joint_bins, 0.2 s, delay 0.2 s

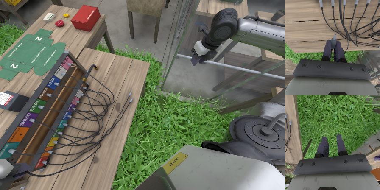R joints 59 95 -55 129 94 -91 55, 330 -450 333, 0 0 -100, -34 -94 0, 25. L joints 94 86 -101 124 87 -84 63, 371 429 266, 0 -1 -100, 43 -90 1, 12. Torso joints 419. Base. Head -35 69. Camera 206 -32 742, 30 -21 -93, -57 -82 0

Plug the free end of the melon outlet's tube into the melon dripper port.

128 128 128 128 128 128 128 69 135 141 117 110 127 132 114 0 129 128 128 128 128 128
